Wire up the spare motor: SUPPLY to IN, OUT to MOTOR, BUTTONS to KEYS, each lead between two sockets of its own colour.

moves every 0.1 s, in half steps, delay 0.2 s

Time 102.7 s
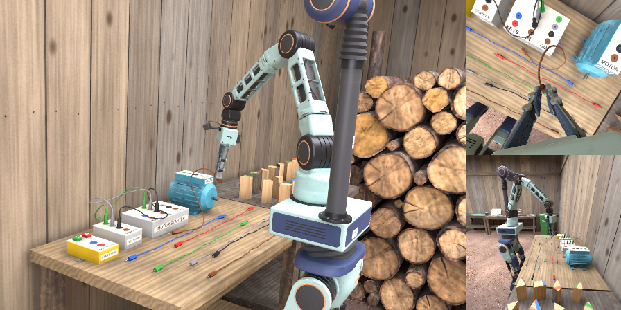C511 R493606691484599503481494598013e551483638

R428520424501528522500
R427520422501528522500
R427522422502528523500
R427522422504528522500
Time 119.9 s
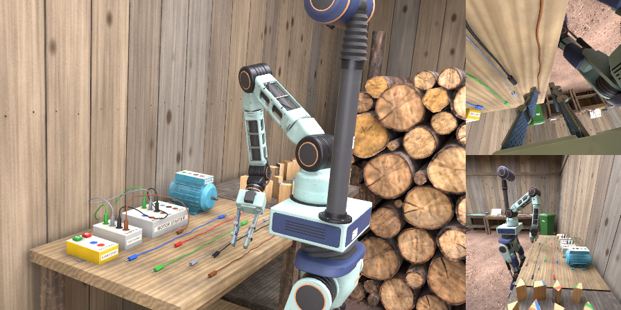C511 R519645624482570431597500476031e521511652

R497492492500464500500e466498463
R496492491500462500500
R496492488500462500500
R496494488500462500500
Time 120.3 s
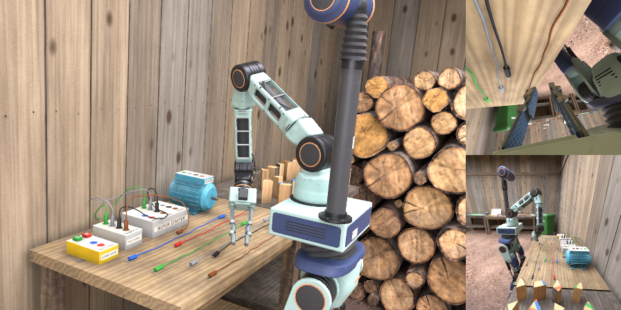C511 R518643623500571429600500500031e514510645

R496494491500464500500
R495494489500462500500
R495496489500462500500
R496496488500462500500
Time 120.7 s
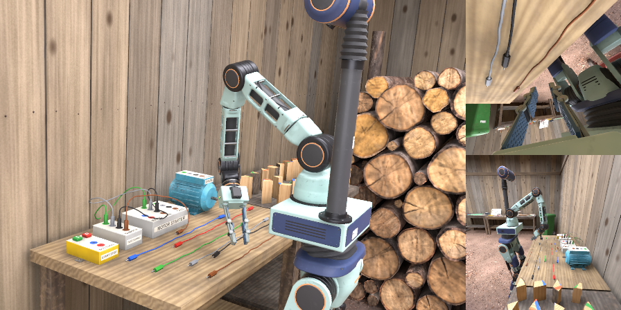C511 R518641620523570433595500532031e508510637

R495498489500464500500
R495498489500464500500
R495498489500462500500
R495498489500462500500
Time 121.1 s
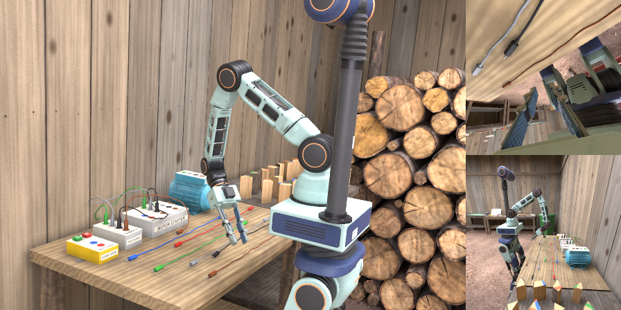C511 R516640618540571442582500557031e503510629

R495498489502462499500
R495498489500462500500
R495498489500462500500
R495500489501464502500
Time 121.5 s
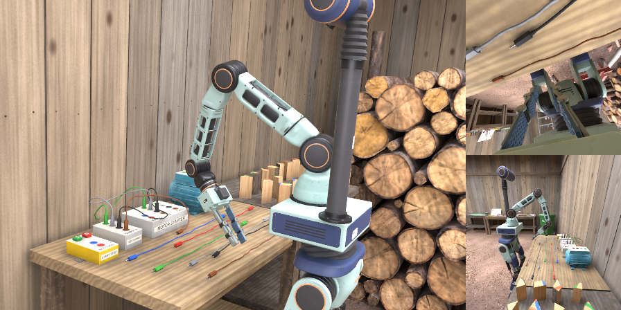C511 R515640616556570456562500578031e499510620

R493500487501462502500
R495498489500462500500
R493498490500462500500
R493500490500462500500e493502449
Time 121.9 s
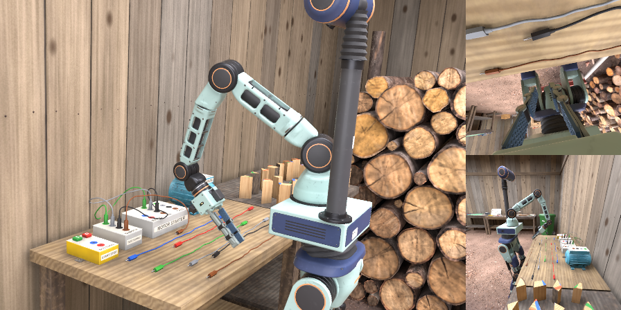C511 R514640614565571473538500593031e497510611

R495500489500462500500
R495502489502462499500
R496502491500464500500
R495502489500464500500
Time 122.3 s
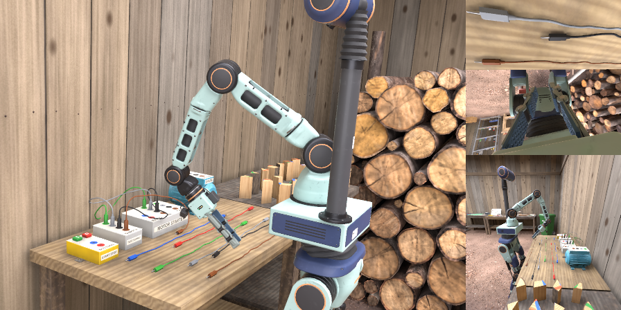C511 R512640612570571493509500600031e496510600

R493500490500462500500
R493502490501462502500
R493504490501462502500
R494504492500462500500
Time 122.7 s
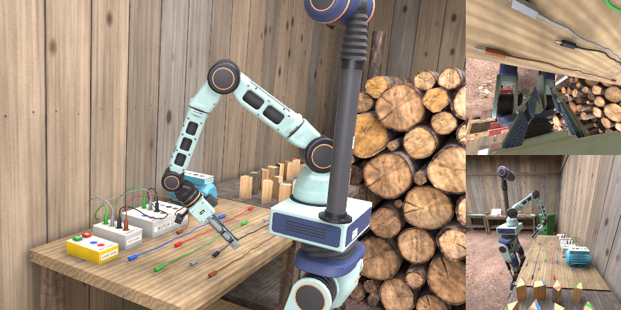C511 R511640610570571511485500599031e496510591

R494504492500464500500
R494504492500464500500
R493506490500462500500
R494508492500462500500
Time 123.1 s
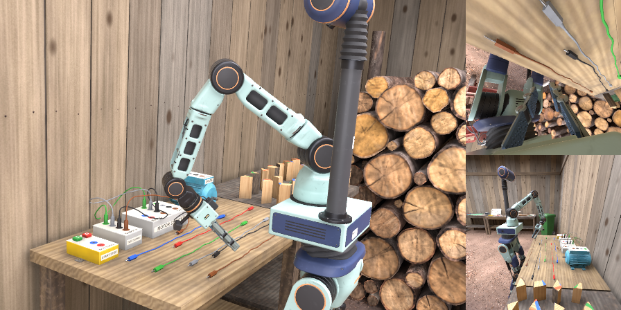C511 R509641608563571532454500589031e498509582

R494510492501462502500
R495510493501464502500
R495512493500464500500
R497512495500466500500
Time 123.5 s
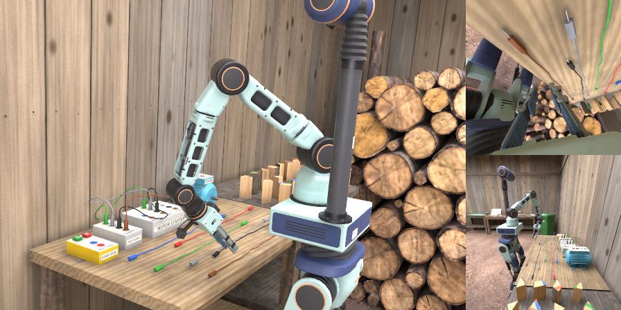C511 R508642607551571549431500572031e500509572

R498514497500470500500
R499520498500476500500
R499526498500482500500
R499526498500490500500
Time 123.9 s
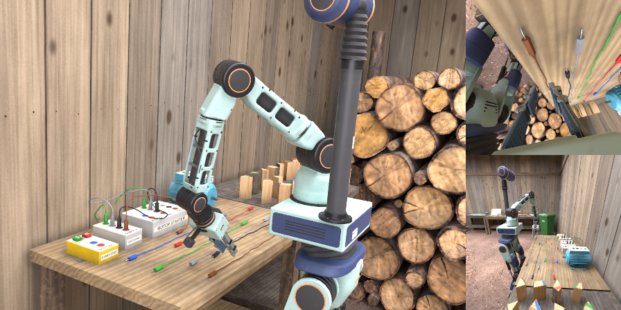C511 R507645605537571560415500552031e503510564

R500524500
R498514501
hold
R500500500
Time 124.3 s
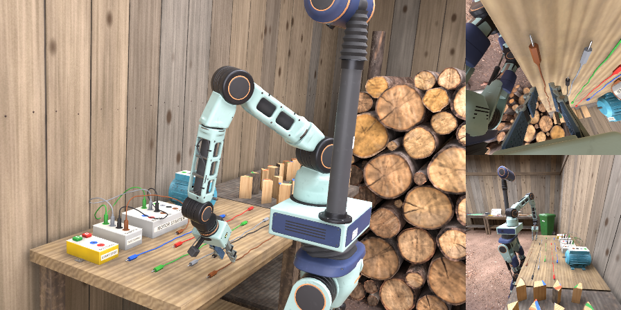C511 R507650605532571563411500545031e502515560

hold
hold
R502470503500504500500
R507444513500510500500
R518456536500514500500e514462530
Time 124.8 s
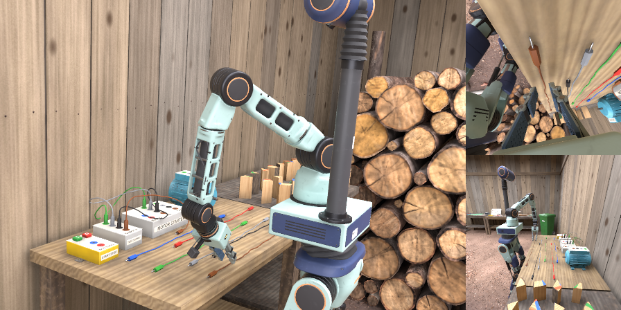C511 R507651605532571563411500545031e502515560

R528488556500514500500
R525518549503512500500
R517538530503508500500
R507538513500504500500
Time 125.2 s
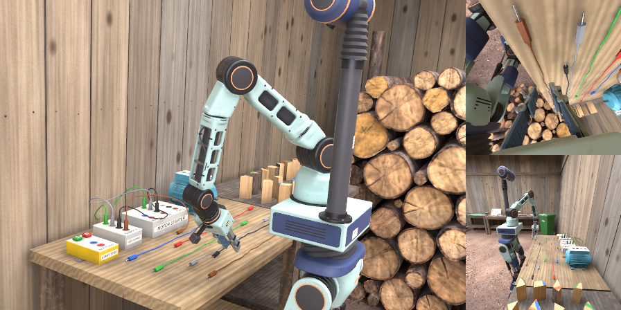C511 R511643612537571560415500553031e504508566

R501528504
R500516500
hold
R499500498
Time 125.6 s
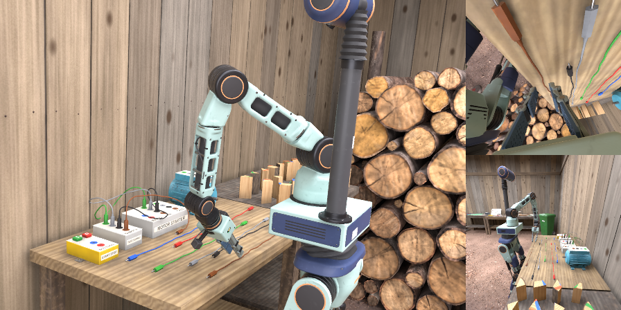C511 R513650616540571559417500556031e499514566

hold
hold
hold
R493480490
R486458480
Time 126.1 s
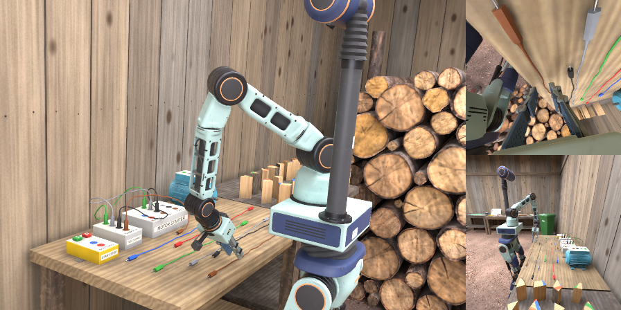C511 R513651616539571559417500556031e499515566

R481438470
R478428466
R481438470
R486456478
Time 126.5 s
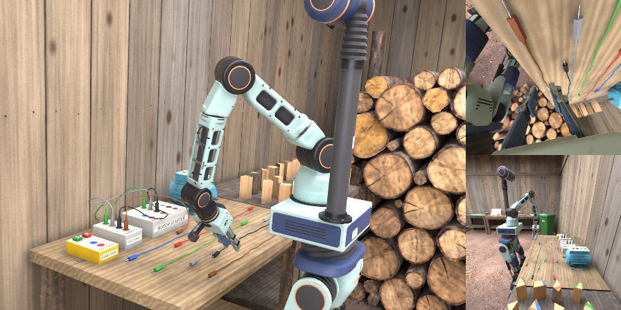C511 R509641611539571558417500556031e503508567

R492478489
R498492497
hold
hold
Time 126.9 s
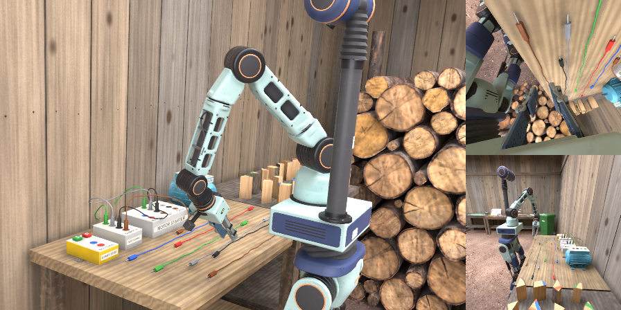C511 R507633607539571558417500556031e509500569

hold
R508520514
R516542526
R518552529500498500500
R517554524
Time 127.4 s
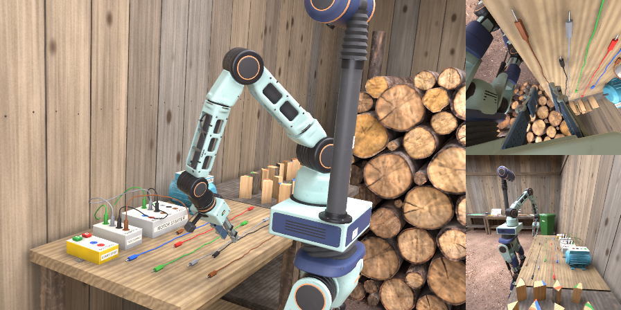C511 R508636609539571559417500556031e508501569

R513550518500498500500
R507544510
R502534503
R500522500
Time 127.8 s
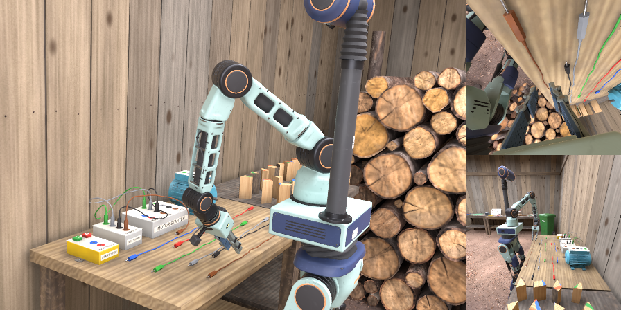C511 R511647614539570559416500555031e501510567

R500510500
hold
R500500500
hold
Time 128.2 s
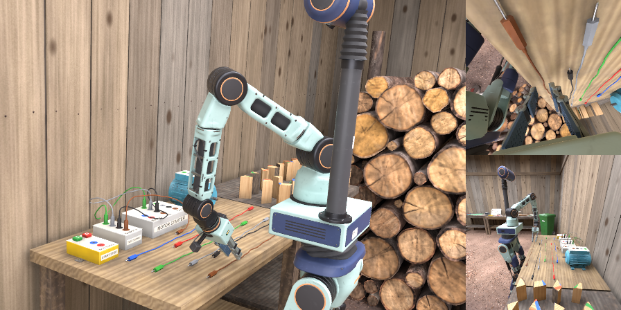C511 R511651614539571559416500555031e499515565

hold
R497470507500500500488
R491444519
R481446543498506501500
R473464561497514502500
R476480556498526501500
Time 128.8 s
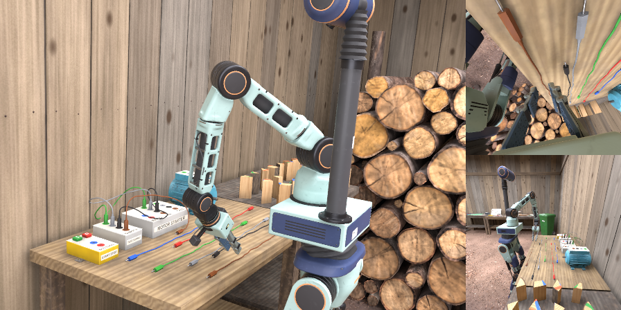C511 R511645616539571559416500555024e502510568

R485492538498534501500
R490498524500536500500
R491498521500538500500
R491498521500538500500
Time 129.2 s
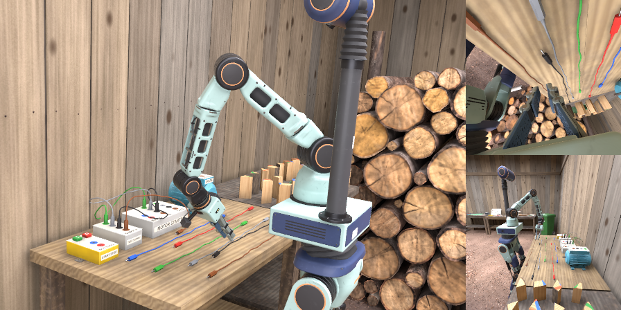C511 R506640627547572550427500569019e500506582

R491498521498536501500
R491498519498536501500
R492498520500538500500
R492498520501538502500
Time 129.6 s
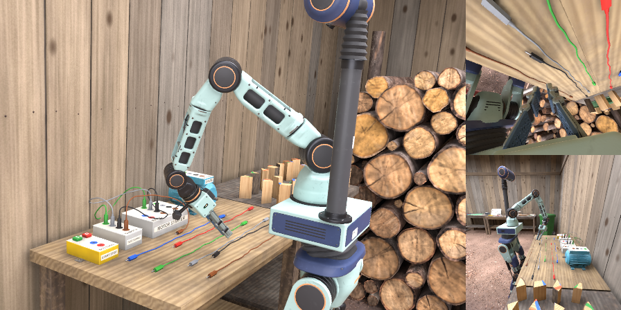C511 R504639631559573534450500587019e497509593

R491498521500536503500
R490498520498536501500
R491498521500538500500e494518539
R491498521500538500500
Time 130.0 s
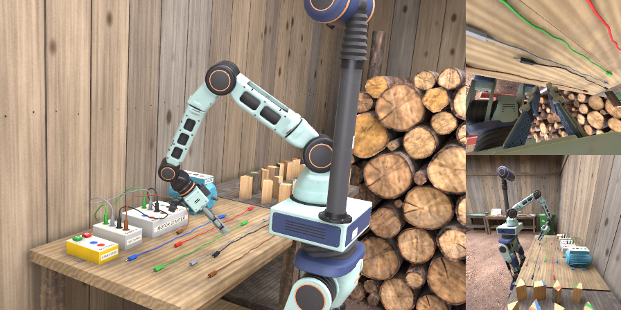C511 R502639636566573516476500597019e495511603

R491498519500538503500
R492498520500538503500
R491498521500536500500
R490498520500536500500
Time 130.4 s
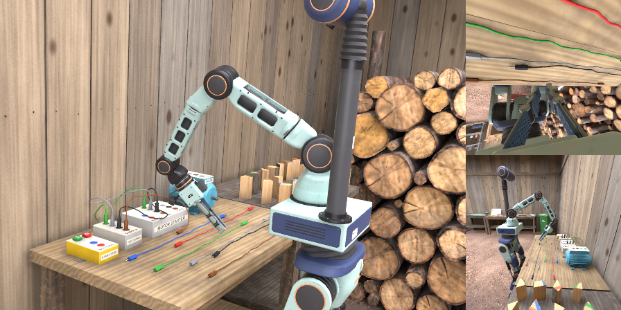C511 R500638640567574497505500600019e494515612

R490498520501538502500
R491498521501538502500
R491498521498536501500
R490498520498536501500
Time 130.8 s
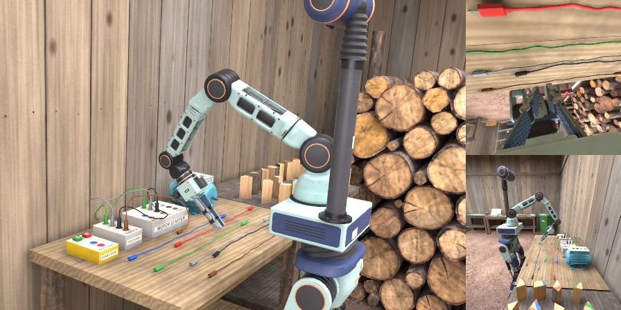C511 R498638644563574478533499594019e495518622

R490498520501538502500
R490498520501538502500
R489498523501538502500
R491498521500538500500
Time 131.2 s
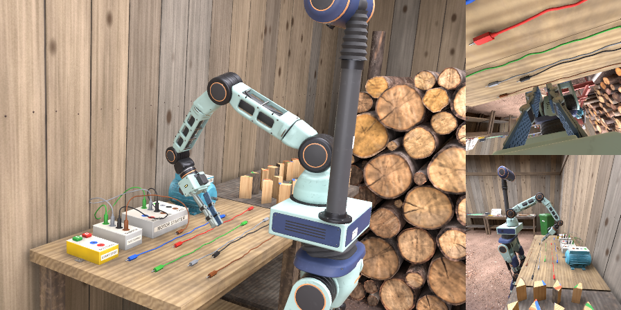C511 R496638649554575462558500582019e497520631

R490498520500538500500
R488498521501538502500
R488498521501536502500
R491498521501536502500
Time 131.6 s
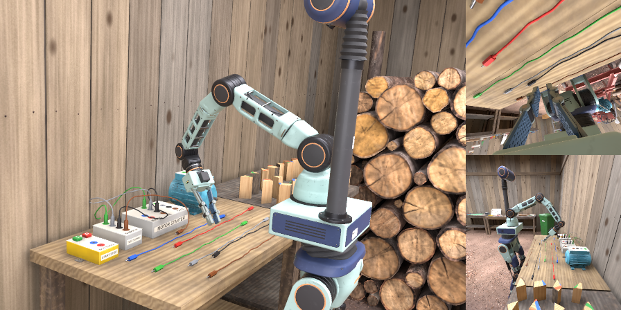C511 R493637653541575449579499562019e501522639

R491498521501538502500
R489500523501538502500
R488500521500538500500e514502520
R488502521500538500500
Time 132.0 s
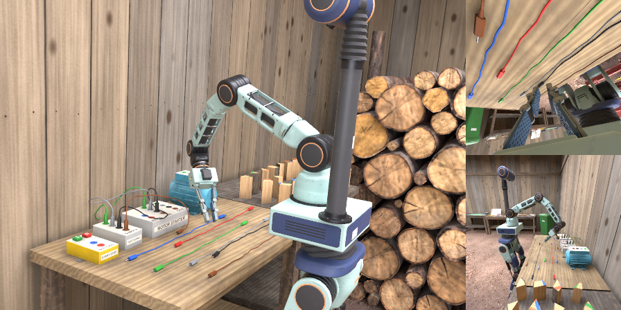C511 R491637658524576440593500537019e505522645

R488504521501536502500
R491506521501538502500
R492508520500538500500
R491512519500538500500
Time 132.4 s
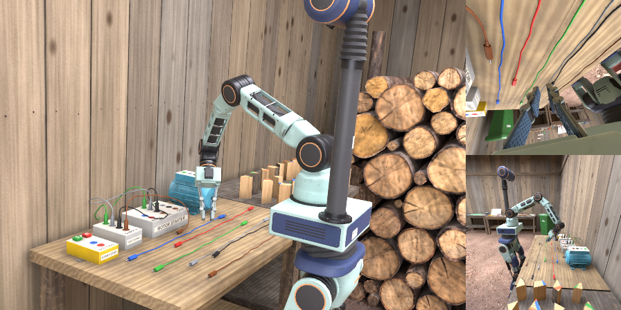C511 R489637662509577436599499513019e508522649

R492516516502538499500
R494522509502536499500
R491528509501536502500
R474536516501530502500
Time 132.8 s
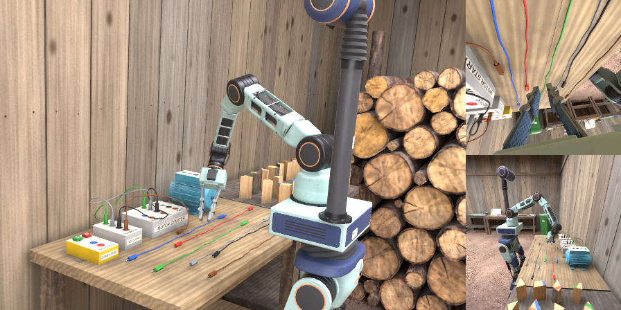C511 R486640666488577437598499480019e512521653

R455542527502522499500
R437534535502512499500
R430520540
R438508537e482546506
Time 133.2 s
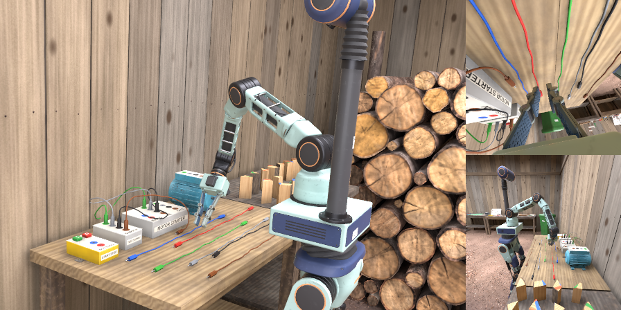C511 R483646669475577442592500461019e513525656

R449506529e485540503
R464504518
R475502513
R487500507
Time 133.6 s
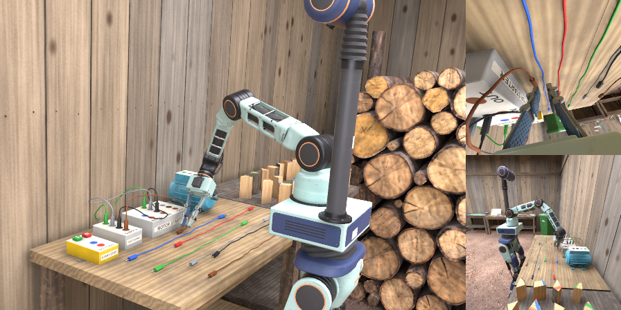C511 R468651678474578443591499458019e509536658

hold
hold
hold
hold
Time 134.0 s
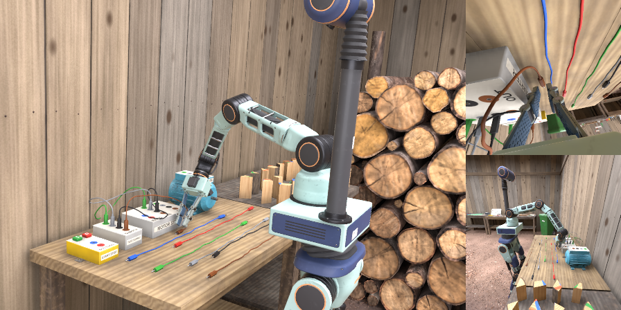C511 R464651679474578443591499458019e509539659

R498512501498500501500
R498522501498502501500
R501528502
R500524500
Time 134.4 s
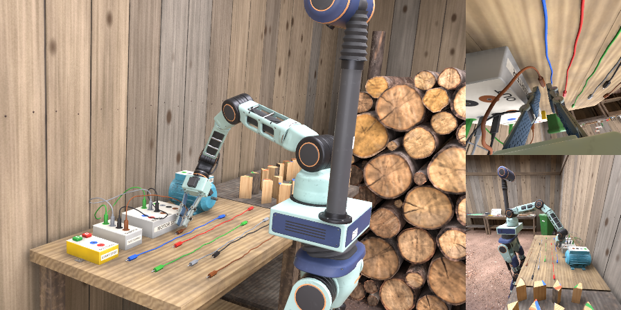C511 R464651679474578443591500458019e509539659

R500514500
hold
hold
R500500500500500500488
